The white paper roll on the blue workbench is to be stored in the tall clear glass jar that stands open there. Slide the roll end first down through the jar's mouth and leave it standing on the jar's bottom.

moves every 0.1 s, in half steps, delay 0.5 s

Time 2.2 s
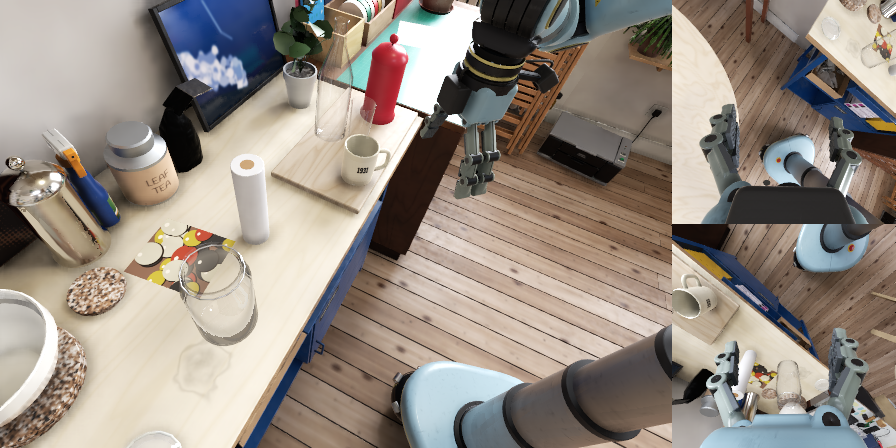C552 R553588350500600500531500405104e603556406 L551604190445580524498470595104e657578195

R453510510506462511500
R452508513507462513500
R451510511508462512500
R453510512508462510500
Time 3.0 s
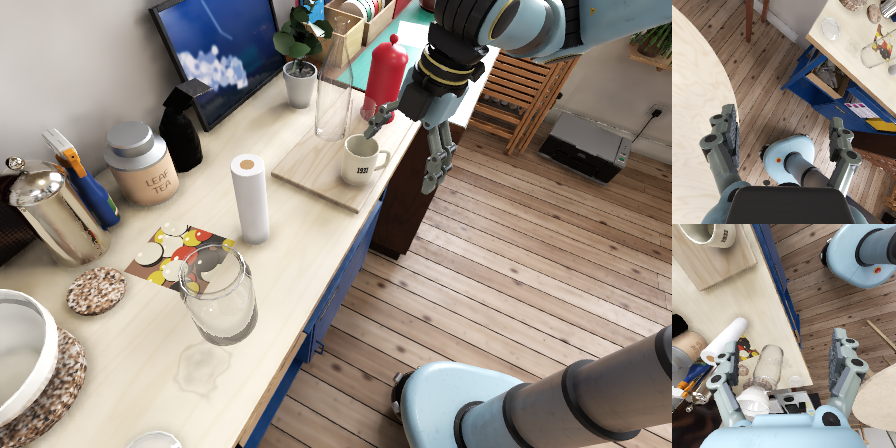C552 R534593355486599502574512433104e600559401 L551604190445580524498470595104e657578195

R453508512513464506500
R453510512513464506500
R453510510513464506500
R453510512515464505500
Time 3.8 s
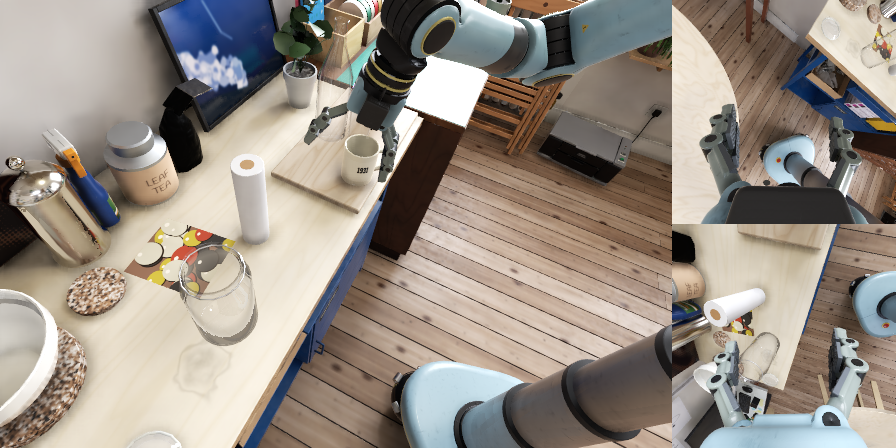C552 R514597360475597507595526484104e595565392 L551604190445580524498470595104e657578195

R455510512517464500500
R455510512516464498500
R455510512518466498500
R455510512518466498500
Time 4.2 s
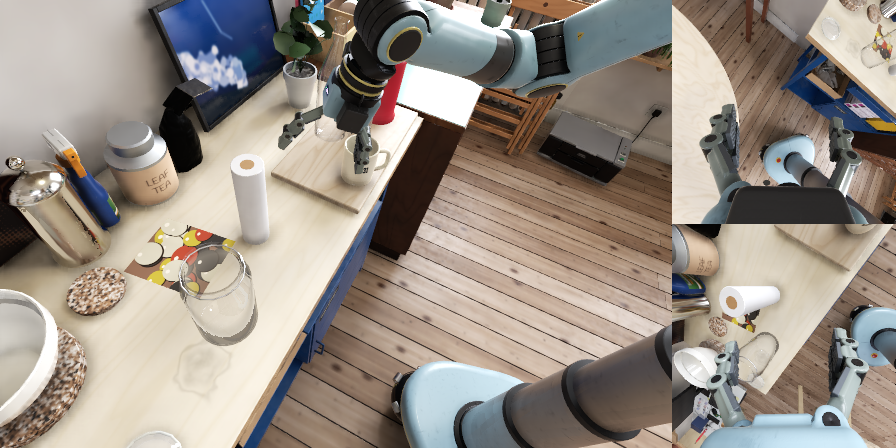C552 R504600363471595510595528512104e590567386 L551604190445580524498470595104e657578195

R455512512518466496500
R457512511519466493500
R458512513518466491500
R460512512518468490500
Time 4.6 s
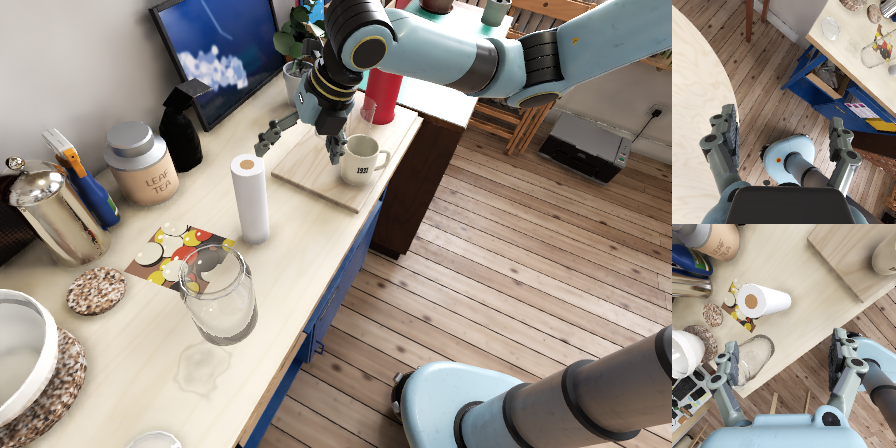C552 R494602366469594513589523540104e585567380 L551604190445580524498470595104e657578195

R465510510513472489500
R475508507509478490500
R485504505507486495500
R492502503504494499500
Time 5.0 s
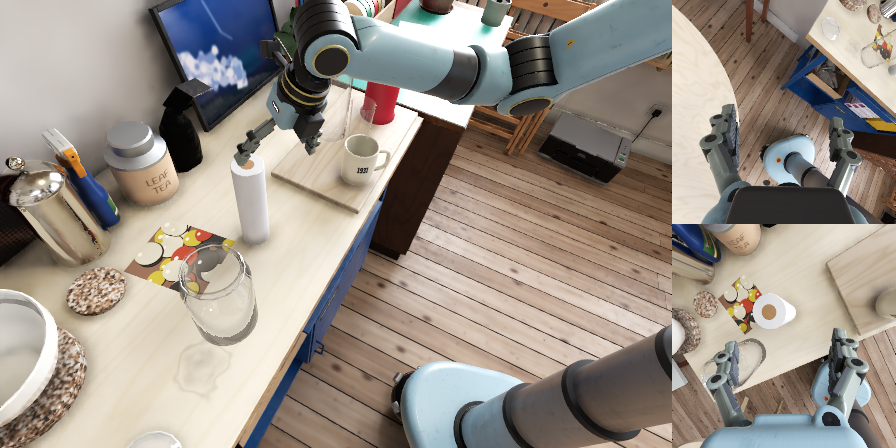C552 R485605368470594518576513563104e578566373 L551604190445580524498470595104e657578195

hold
hold
hold
R494512502500500500474
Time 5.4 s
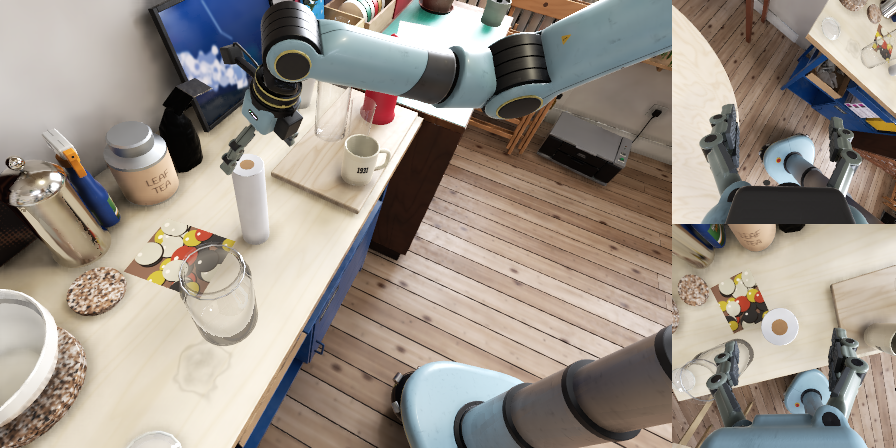C552 R478607371474594520564501577104e571563369 L551604190445580524498470595104e657578195

R489524504
R485532505
R487532505
R489528506
R492524507501500502460
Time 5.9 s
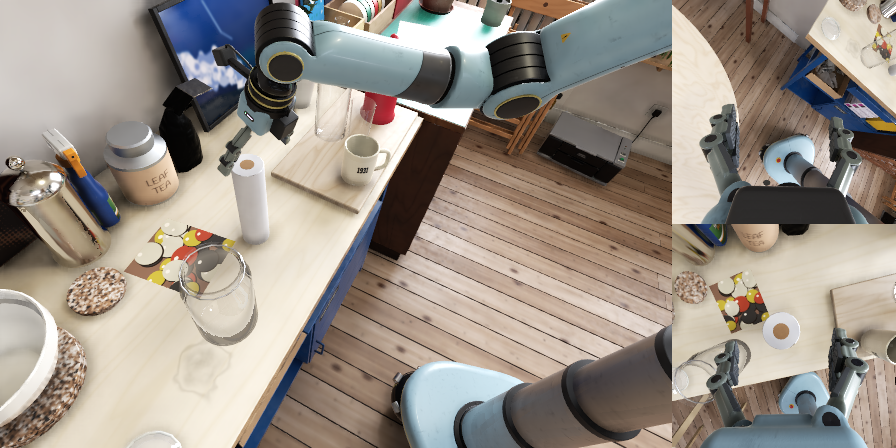C552 R477608371473594521563500578104e571563368 L551604190445580524498470595104e657578195

R495516504501500502460
R498506501500500500460
R500500500500500500460
R500500500500500500490
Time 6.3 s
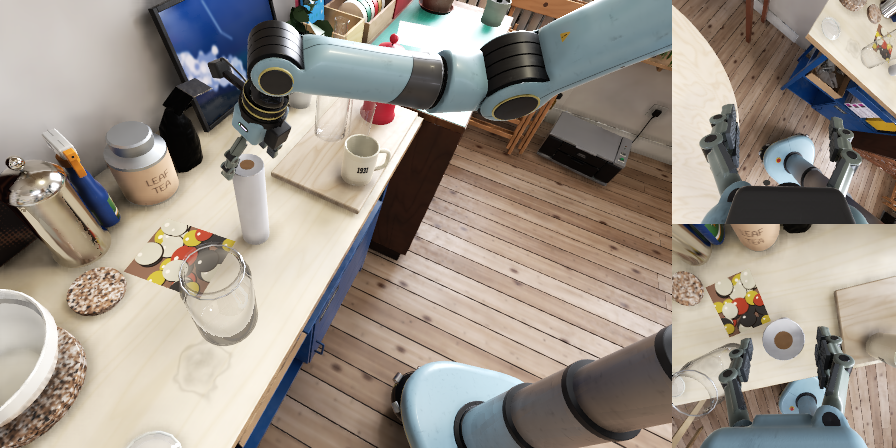C552 R474615372474594521563500578078e568562365 L551604190445580524498470595104e657578195

R500500500500500500490
R500500500500500500490
R500500500500500500490
R502500499500500500490
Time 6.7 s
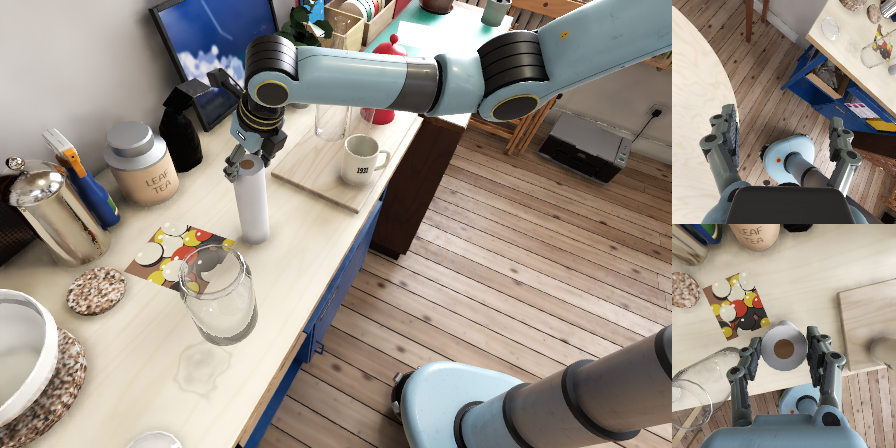C552 R473617373474594521563500578055e568561365 L551604190445580524498470595104e657578195

R502500499500500500490
R500500500500500500490
R500500500500500500490
hold
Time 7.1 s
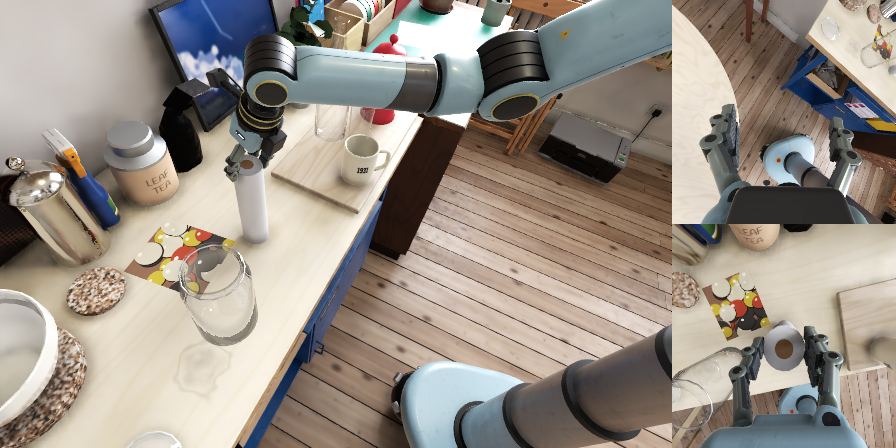C552 R473617373474594521563500578049e568561364 L551604190445580524498470595104e657578195

R500488500
R500466500
R500438500
R501412497500496500500
R498398494500494500500
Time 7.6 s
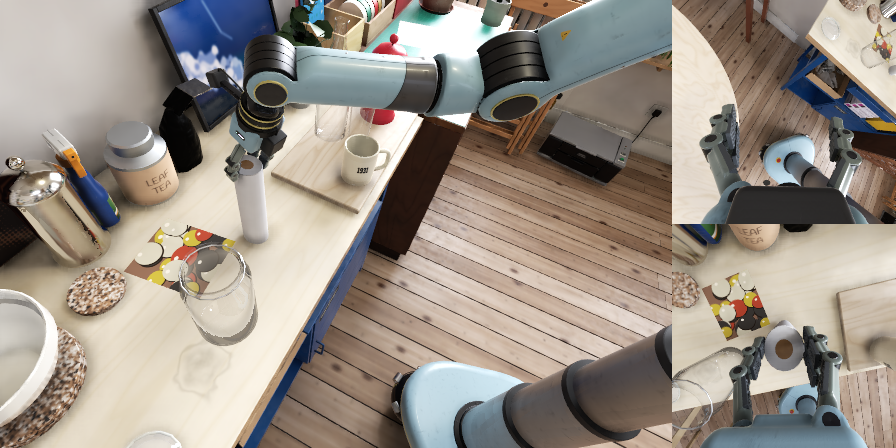C552 R473617372474594521563500578049e568561364 L551604190445580524498470595104e657578195

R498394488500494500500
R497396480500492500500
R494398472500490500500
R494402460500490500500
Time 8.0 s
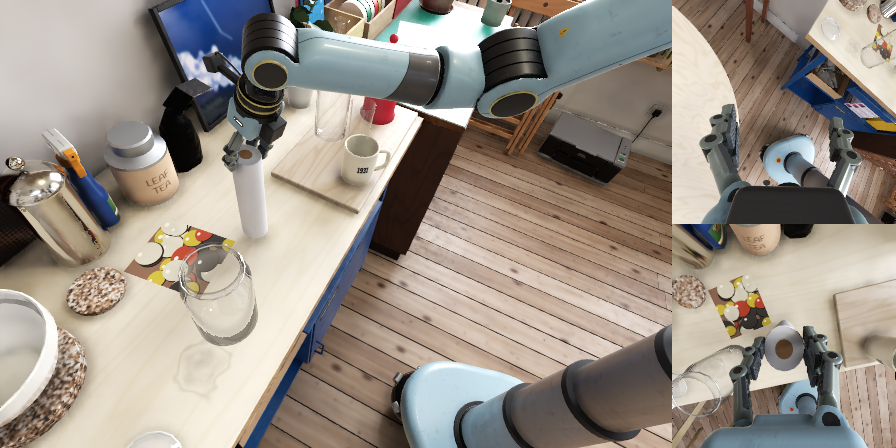C552 R473606372473594521562500579049e567560367 L551604190445580524498470595104e657578195

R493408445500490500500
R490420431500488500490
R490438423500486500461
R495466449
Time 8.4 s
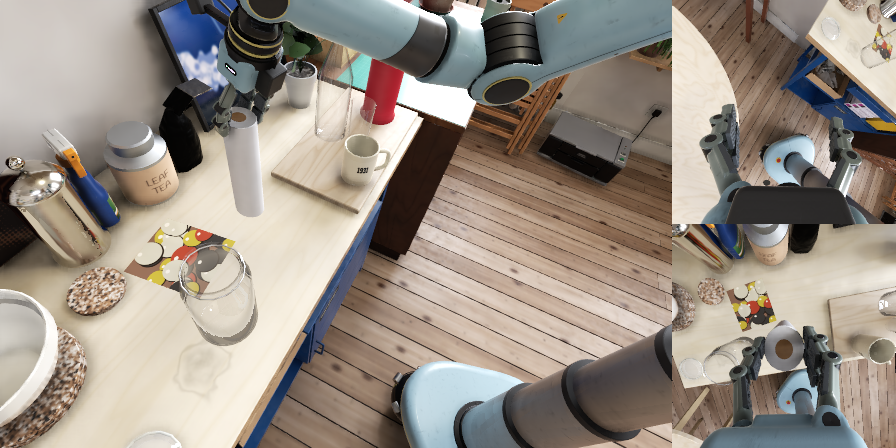C552 R473585368472594519557500582049e564556367 L551604190445580524498470595104e657578195

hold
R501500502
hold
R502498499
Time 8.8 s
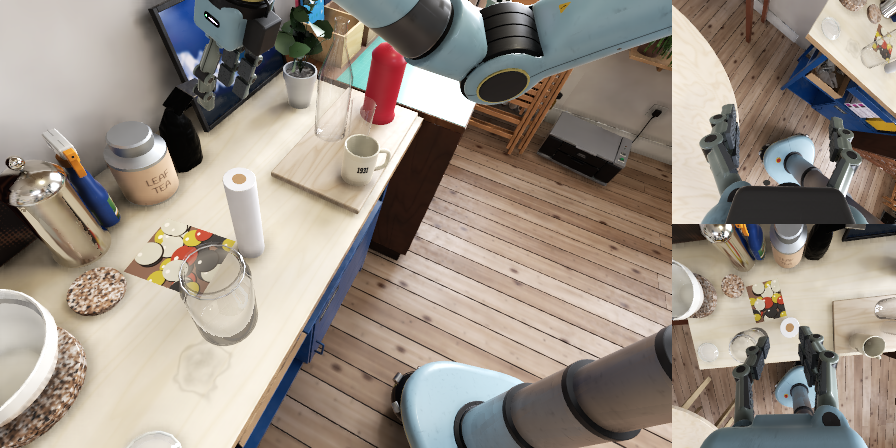C552 R471568355470594517550500587039e557552358 L551604190445580524498470595104e657578195

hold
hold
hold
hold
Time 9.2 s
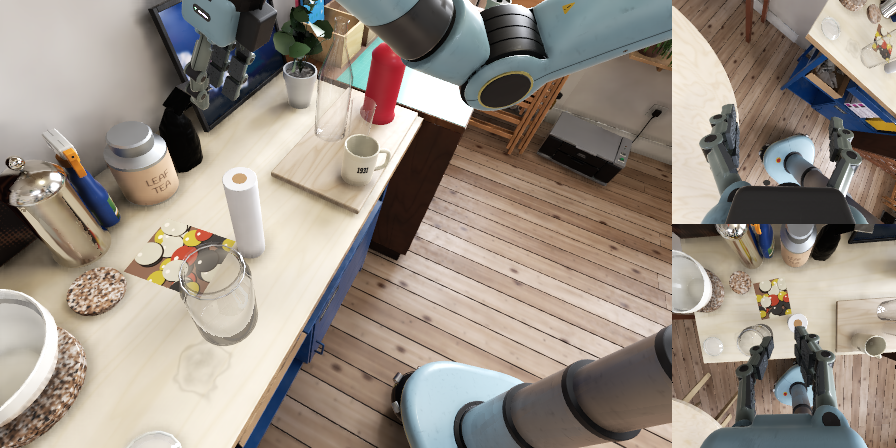C552 R471567353470594517549500587016e556551356 L551604190445580524498470595104e657578195

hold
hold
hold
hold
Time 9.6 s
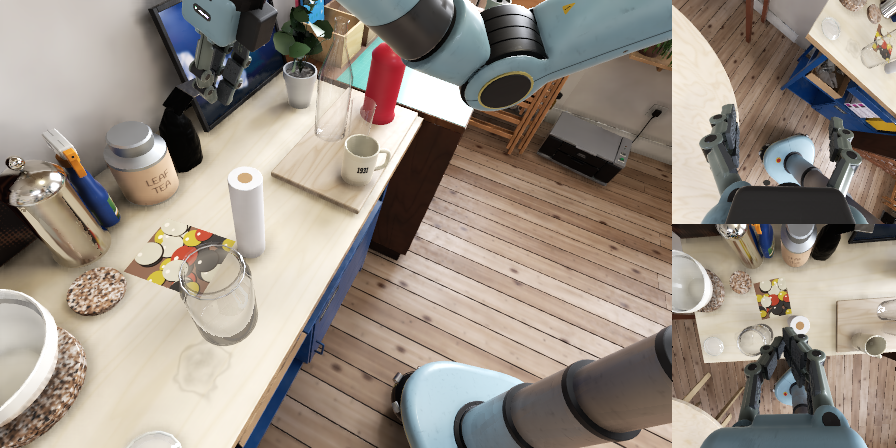C552 R471567352470594517549500587000e556551356 L551604190445580524498470595104e657578195

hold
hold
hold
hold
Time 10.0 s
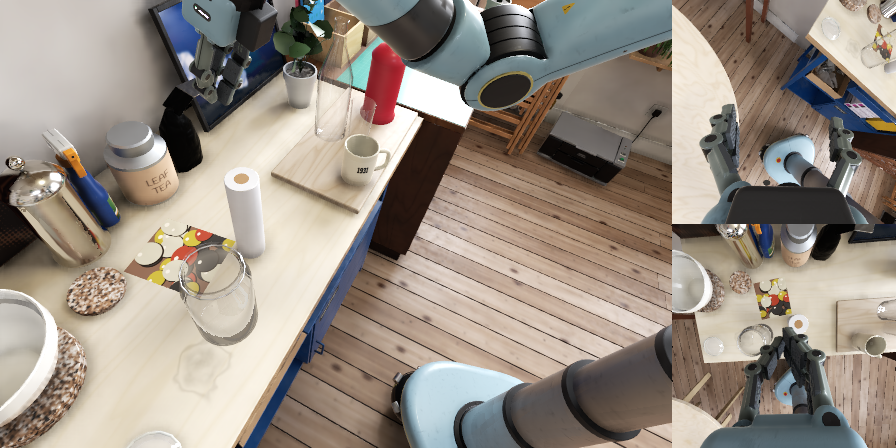C552 R471567352470594517549500587000e556551356 L551604190445580524498470595104e657578195

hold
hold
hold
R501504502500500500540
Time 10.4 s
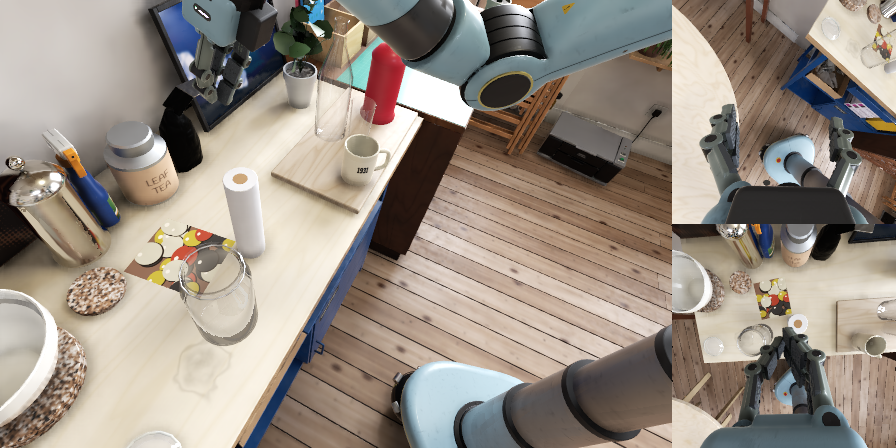C552 R471567352470594517549500587000e556551356 L551604190445580524498470595104e657578195

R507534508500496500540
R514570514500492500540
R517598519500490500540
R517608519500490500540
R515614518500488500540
